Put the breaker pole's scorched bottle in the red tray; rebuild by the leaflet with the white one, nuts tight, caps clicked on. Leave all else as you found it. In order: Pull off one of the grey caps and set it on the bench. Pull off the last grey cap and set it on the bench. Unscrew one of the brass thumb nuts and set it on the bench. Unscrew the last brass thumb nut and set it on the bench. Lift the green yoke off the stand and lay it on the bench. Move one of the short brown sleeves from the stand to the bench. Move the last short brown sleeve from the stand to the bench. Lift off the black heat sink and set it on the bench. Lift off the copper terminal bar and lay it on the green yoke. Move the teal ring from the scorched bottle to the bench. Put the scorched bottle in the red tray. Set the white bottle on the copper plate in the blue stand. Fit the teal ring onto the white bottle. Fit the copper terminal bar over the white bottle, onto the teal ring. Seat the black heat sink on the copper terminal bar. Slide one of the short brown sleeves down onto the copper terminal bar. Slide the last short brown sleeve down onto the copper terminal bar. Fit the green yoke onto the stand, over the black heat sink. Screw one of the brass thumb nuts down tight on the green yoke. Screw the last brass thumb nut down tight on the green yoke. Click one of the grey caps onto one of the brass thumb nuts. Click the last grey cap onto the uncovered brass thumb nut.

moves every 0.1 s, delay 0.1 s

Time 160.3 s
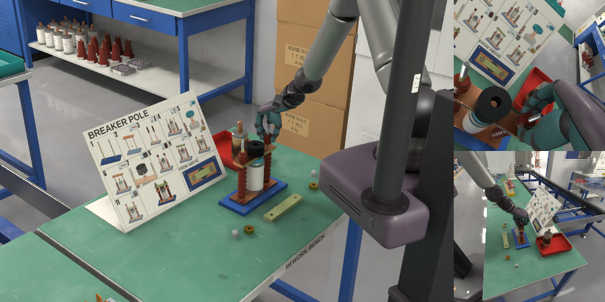C529 R534694626500600500424500565019t515530625i524563625m506563626r490543556l478542551e580563577

Rt500497500i500503500m500503500
Rt500495500i500505500m500505500
Rt500490500i500510500m500511500r500498504l501498503
Rt500493500i500508500m500508500r500499503l501497504
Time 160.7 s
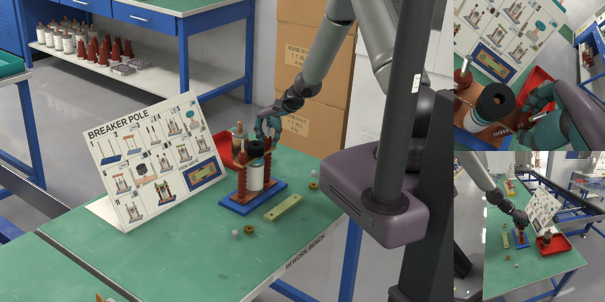C529 R534696626500600500424500565028t515525625i524568625m506567626r490543556l478542551e577565577

Rr500498507l500499504
Ri500501500l500499502
R501495499r500500504l500500502
R501487499r500500502
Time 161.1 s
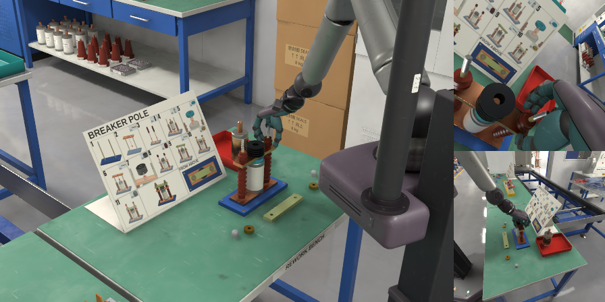C529 R534696626500600500424500565040t515520625i524574625m506574626r490540563l478540555e577565577

R502474498t500497500i500503500m500503500r500500502l500500502
R503460495e539477488
R505449490l500500502e553473484
R508445483r500500501e542467472
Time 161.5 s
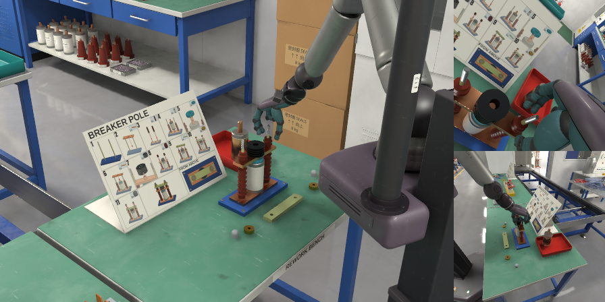C529 R534687625500600500424500565045t515517625i524577625m506577626r490540565l478540558e583561575

R511449477l501500501e521464461
R510470475e515476472
R509494474499500500500l501499501e498487483
R509511477e481495490
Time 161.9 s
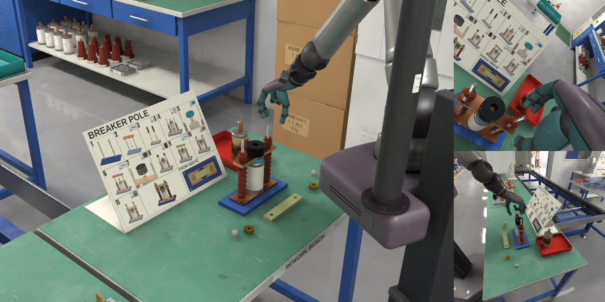C529 R537673619500600501424499565046t515517625i524577625m506577626r490540566l479540559e593550565

R509517480e468498490
R508521480
R509534477
R511548475
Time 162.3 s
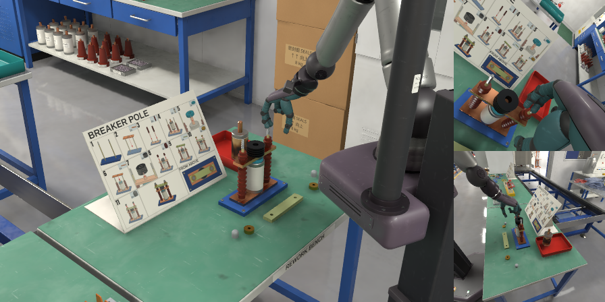C529 R539678612500600499424500564046t515517625i524577625m506577626r490540566l479539560e586549562

R512559474
R513563474
R513565475
R512565477
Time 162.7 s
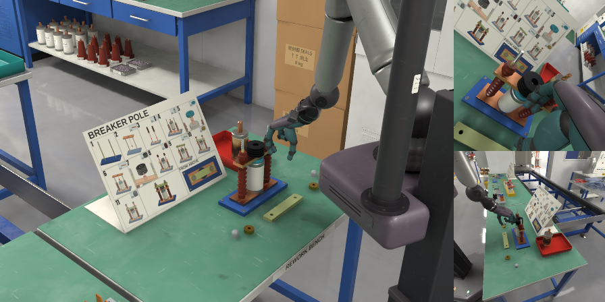C529 R542697604499600499424500564046t515517625i524577625m506577626r490540566l479539560e571558567

R509566481
R507563486
R505552491501500500500e474555519
R504537495
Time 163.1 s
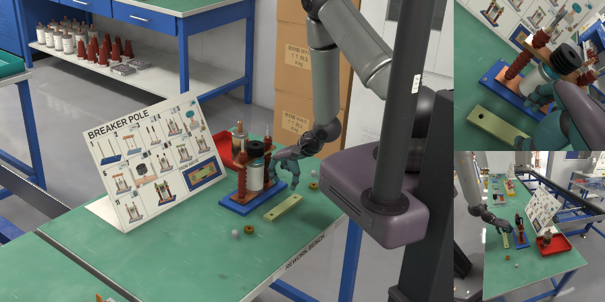C529 R545720598500600499424500565046t515517625i524577625m506577626r490540566l479539560e557582579

R502520497
R501509498
hold
hold
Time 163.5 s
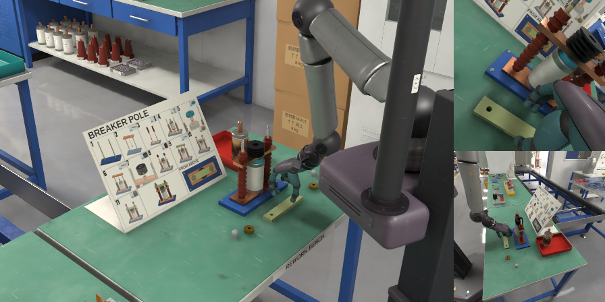C529 R545726597500600500424500564046t515517625i524577625m506577626r490540566l479539560e554588581

hold
R501507500
R501515500
R501521500
R501522499t500506500i500495500m500494500
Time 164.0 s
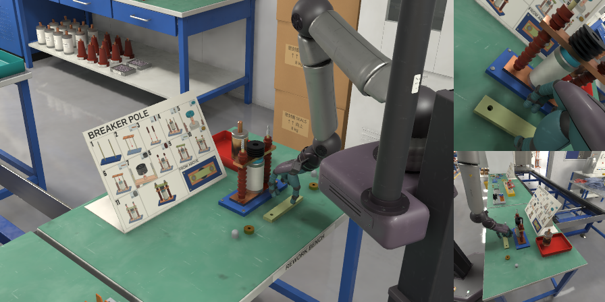C529 R545728597500600500424500565046t515517625i524577625m506577626r490540566l479539560e553590581

R501517499
R501512499t500506500i500495500m500494500
Rt500505500i500495500m500494500
Rt500505500i500495500m500494500
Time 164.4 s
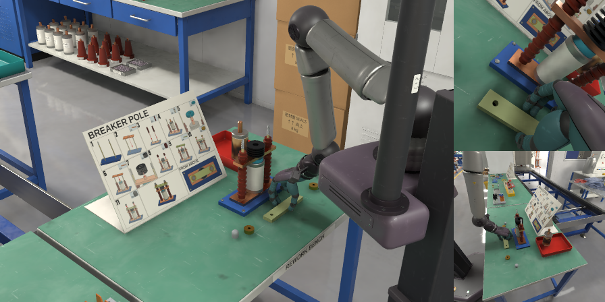C529 R545734597500600500424500564035t515522625i524572625m506571626r490540566l479539560e552596583

Rt500505500i500495500m501494500
Rt500500499i500497500m500500499
Rt501509498i499496499m500495498r500500499l500500499
Rt501518495i499493498m500492496r500500497l500500498
Rt502524493i499490497m500488496l501500497
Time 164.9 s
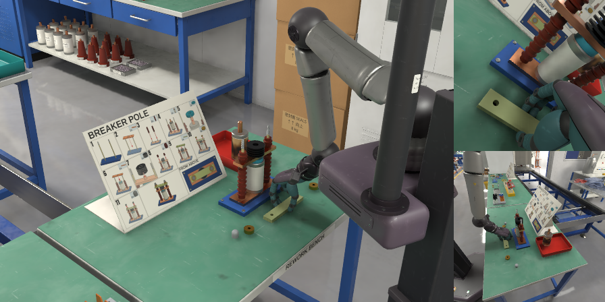C529 R545735597500600500424500565029t515524625i524568626m506568626r490540566l479539559e552597583

Rr500500497
Rr500500497l501501497
Rm499489496r500500497
R501496500r500500497l500500498
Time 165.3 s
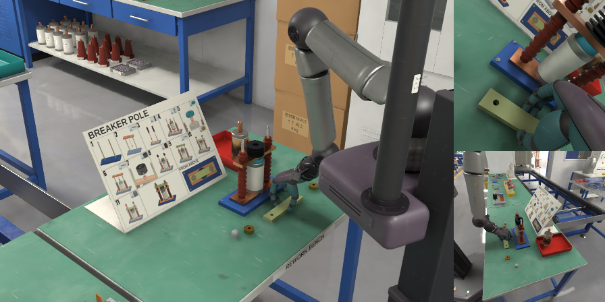C529 R545735597500600500424500565027t515525624i524567625m507567625r490540562l479539556e552597583

R501489500r500500497l500500498
R501475500
R500458500r500501497l500501498
R499444500
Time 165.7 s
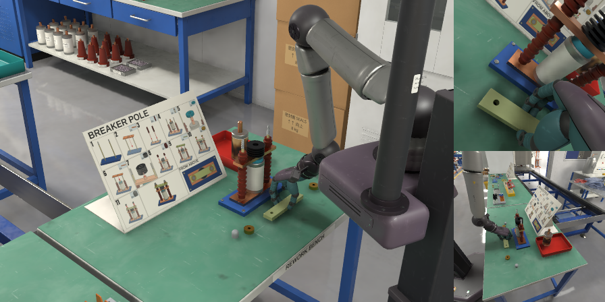C529 R545732597500600500424500565027t515526624i524567625m506567625r490540559l479540553e553594583

R498436501
R497433502r499501499l500501499
R496432504
R493432507
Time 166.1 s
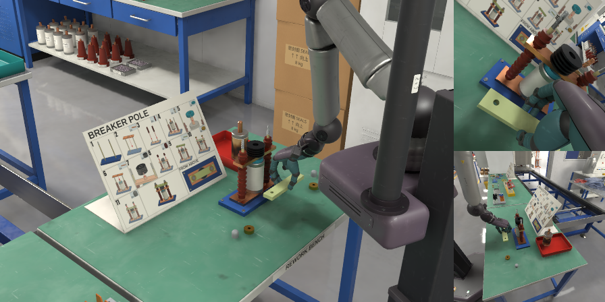C529 R544713598500600500424500565027t515526624i524567625m506567625r490541557l479541552e558575576

R490433510r500502499l500501500e536442460
R483436515
R475442521
R467452528
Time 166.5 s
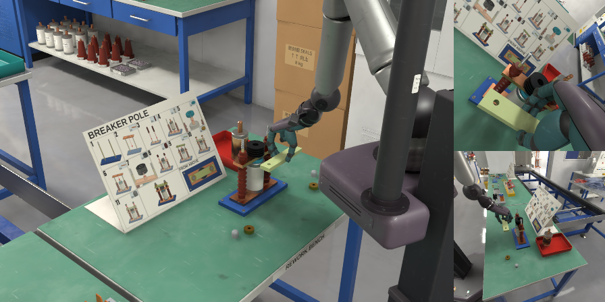C529 R541692600500600500424500564027t515526624i524567625m506567625r490543556l478542551e569555563

R462464534
R463476533
R469486527
R480493518
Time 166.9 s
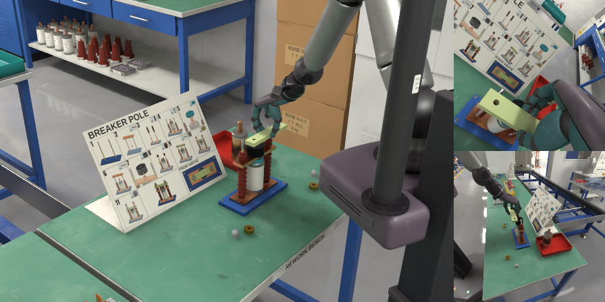C529 R530679610500600500424500564027t515526624i524567625m506567625r490543556l478542551e579550561

hold
R497498503
hold
hold
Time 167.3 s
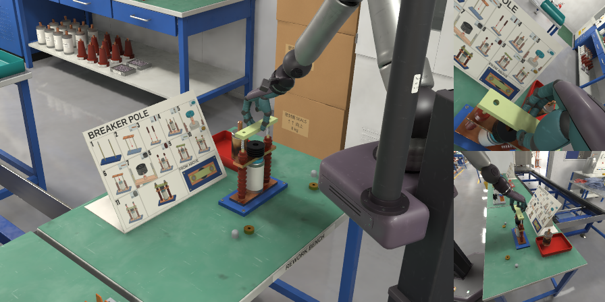C529 R524677615500600500424500565027t515526624i524567625m506567625r490543556l478542551e582552565

hold
R500501500
R500504500
R500507500
R500509499
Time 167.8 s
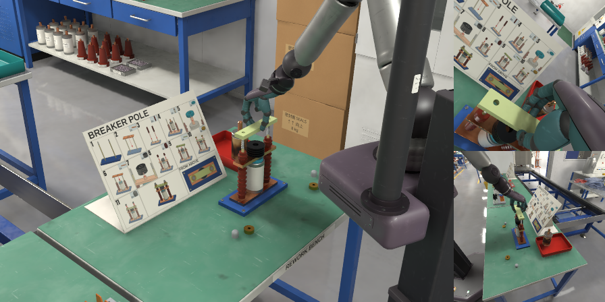C529 R524678615500600500424500565027t515526624i524567625m506567625r490543556l478542551e580553565

R501512499
R501515499
R501517499
R501517499
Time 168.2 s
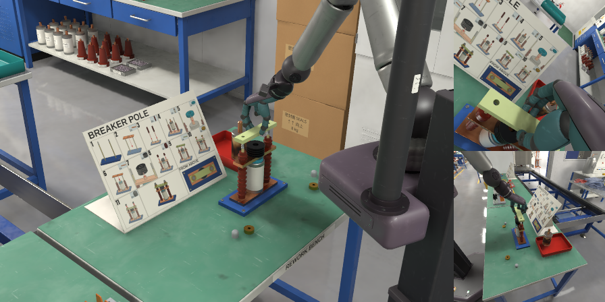C529 R524681615500600500424500564027t515526624i524567625m506567625r490543556l478542551e576554565

R501515499
R502512500
hold
R501503500
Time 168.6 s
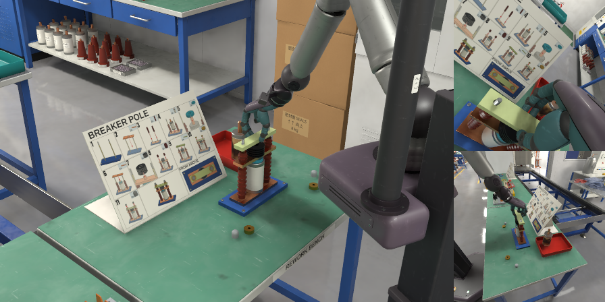C529 R524687615500600500424500564027t515526624i524567625m506567625r490543556l478542551e571557566

hold
hold
hold
R501501499
R501503499t502517496i499493498m499492497
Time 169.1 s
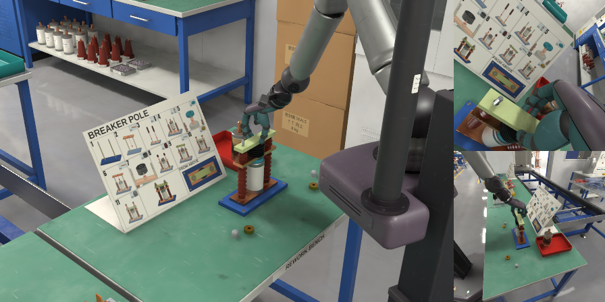C529 R524688615500600500424500565027t515525624i524567625m506567625r490543556l478542551e570558567

R501504499t501506499i500497499m500497499
R501504500t500499500i500501500m500501500
Rt500497500i500503500m500503500
Rt500496500i500505500m500505500
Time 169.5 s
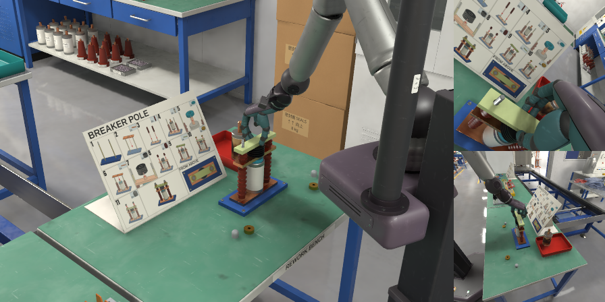C529 R524689615500600500424500564029t515524625i524568625m506568626r490543556l478542551e568559567

R501500499t500492500i500509500m500509500r500498503l501498503
Rt500494500i500506500m500507500r500499503l500499503
Rt500497500r500498506l500498505
Ri499501500r500499504l500499503
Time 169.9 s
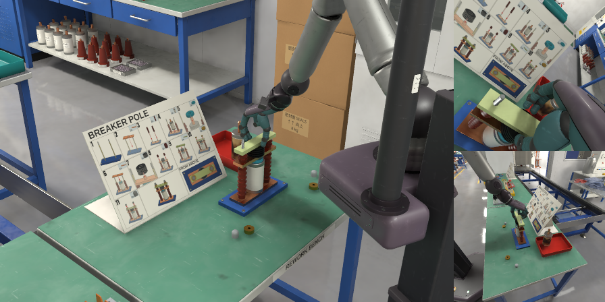C529 R524690615500600500424500564044t515517625i524576625m506576626r490542558l478541553e568559567

Rr500500502
R502499499r500500502l501500502
Rr500500502
hold
R502499500r500500502l500500502
hold
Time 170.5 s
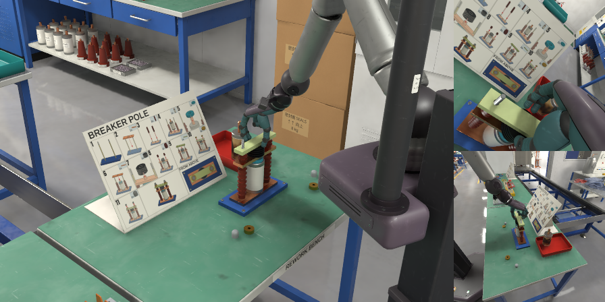C529 R524690615500600500424500564046t515517625i523577625m506577626r490541564l479540558e568559567

hold
Rr500499501
hold
R502495499
R503487498
R512480492t500504499i500499500m500498499
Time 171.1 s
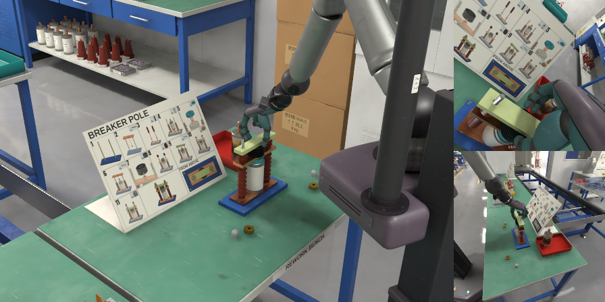C529 R524689615500600500424500565046t515517625i523577625m506577626r490540566l478539560e568559567

R526476483t500510499i500496500m500495499r500500498l501500499e521477483
R542486481t500504500i500498500m500498500r500501500l501500500e520481486
R553504486t500498500r500500501e515493499
R558524498i500501500r500500501e510510518
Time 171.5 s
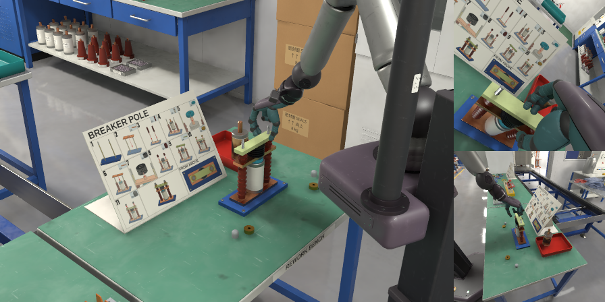C529 R532683611500600501424499564037t515523624i523574625m506574625r490540565l479540559e574553563

R556539510t500496500m500501500e507525533
R552546518e506535542
R550550522
R548550524
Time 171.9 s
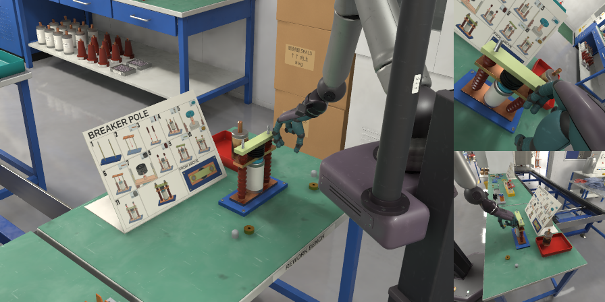C529 R550695614500600500424500564042t515518624i523575625m506575625r490540566l479539559e577558571

R547551524
R545552524
R541553522
R533549517
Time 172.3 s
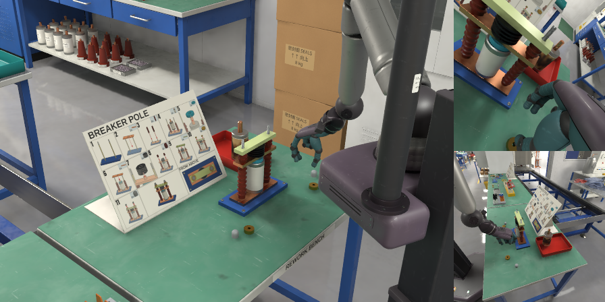C529 R565712622500600500424500564042t515518624i523575625m506575625r490540566l479539559e582573585

R522540511
R511528504
R504515501
hold
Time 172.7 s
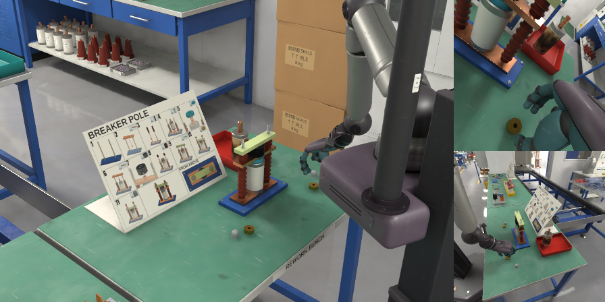C529 R572725626500600500423500564042t515518624i523575625m506575625r490540566l479539559e586587593

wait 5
R499499499
hold
hold
hold
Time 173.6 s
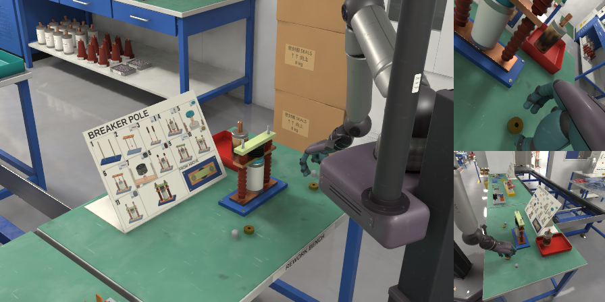C529 R571726626500600500424500565042t515518624i523575625m506575625r490540566l479539559e586588594

R500507499
R500514499
R500521499
R501522499t500505500i500495500m500495500
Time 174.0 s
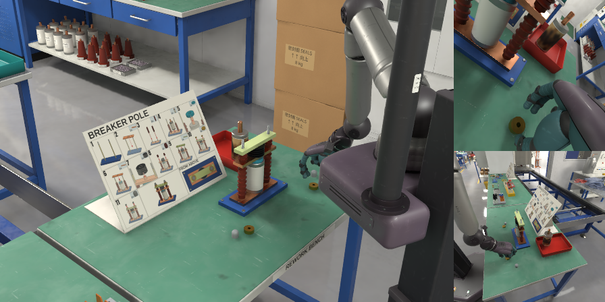C529 R571728626500600500424500565042t515518624i523575625m506575625r490540566l479539559e586590594

R501518499
R501512499i500495500m500495500
Rt500504500i500495500m500495500
Ri500495500m500495500
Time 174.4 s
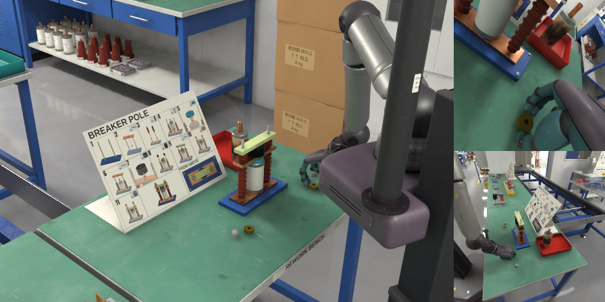C529 R571734626500600500424500565032t515523624i523570625m506570625r490540566l479539559e585596596

Rt500503500i500495500m500495500
Rt500504500i500495500m500495500
Rt500499500i500495500m500495500
Rt500502499i500499499m500499499
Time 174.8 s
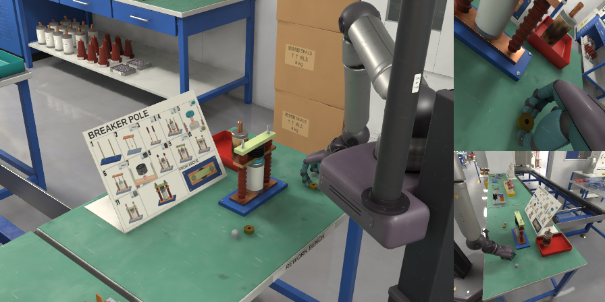C529 R571734626500600500424500565024t515525624i524565626m506564626r490540566l479539559e585597597

Rt501510498i499497499m500497498r500500498l500500498
Rt501518496i499495498m500495497r500500497
Rt501518496i499492498m500493498r500500497l500500497
Rt500510497i499494498m500495498r500500497
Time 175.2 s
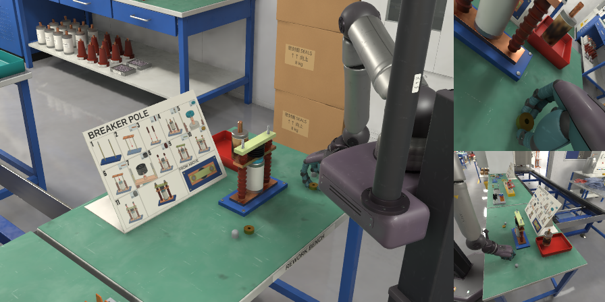C529 R571734626500600500424500565022t515527624i524565625m506564625r490540564l479540558e585597597

R500495500r500500497l501500498
R500488500r500500497l501501498
R497474500r500500497l500501498
R491458499
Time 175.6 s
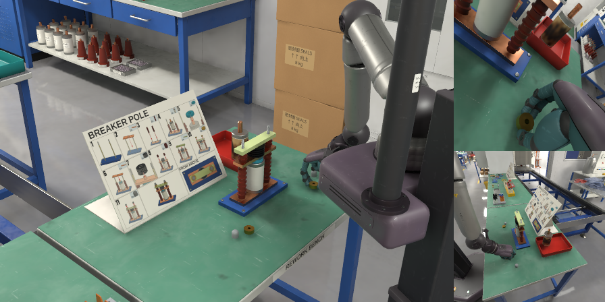C529 R571731626500600500424500565022t515526624i523564625m506563625r490540560l479540554e585594596

R485445499t501511498m500496499r500501497l500500498
R480437499e493444472
R477435499t501512497m500495498l500501498
R475434500t501514496i499493498m499494497r499501499
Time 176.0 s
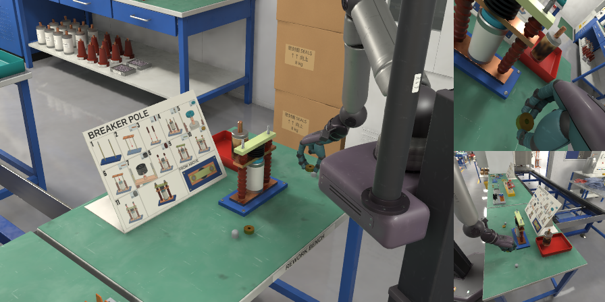C529 R565713626500600500424500565022t515527624i523564625m507564625r491541557l479541552e584577588

R473434500t501516496i499492498m499493497l500501499
R471435500r499501499
R467438499r500502499l500500499
R461442500t501515496
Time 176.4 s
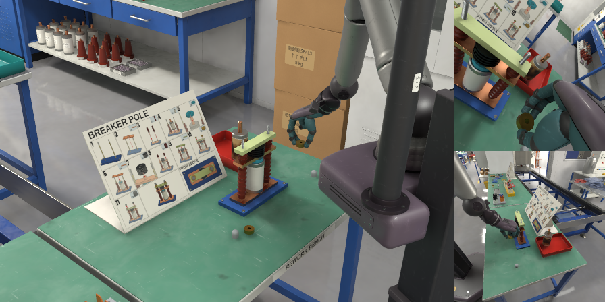C529 R557694626500600500424500565022t515527624i523564625m506563625r490542556l478542551e584564578

R455448500
R449455501
R452465500
R460476500
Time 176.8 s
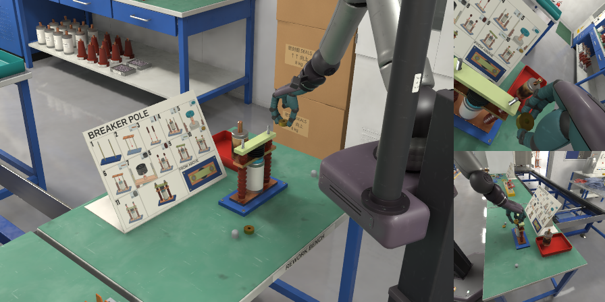C529 R541677627500600500423500564022t515527624i523564625m506563625r490543556l478542551e581552565

R474486500
hold
hold
R500498500
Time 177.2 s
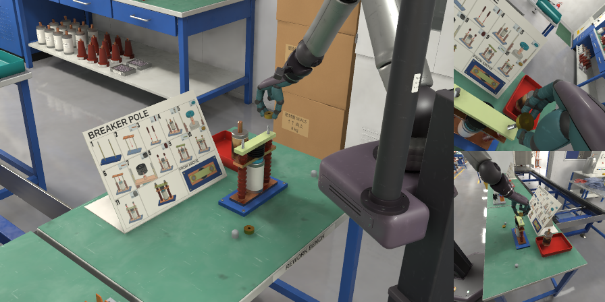C529 R534673627500600500424500564022t515527624i523564625m506563625r490543556l478542551e578551563

hold
hold
R501507498
R502514498
R502519498
